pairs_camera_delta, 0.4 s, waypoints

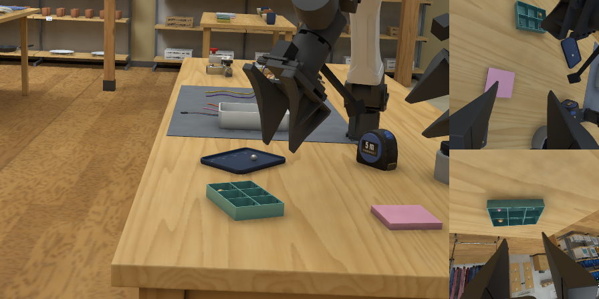R 83 -13 1052, -50 85 -18, 63 21 -75, 52. L 266 -50 977, -58 66 47, -9 -63 77, 75. Camera 341, 5 -97 -25

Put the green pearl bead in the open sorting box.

R: position x=+3 y=+2 z=+8 rotation rx=+0.4 ry=+0.3 rz=-0.1 grip=+23 | L: position x=+0 y=+0 z=+0
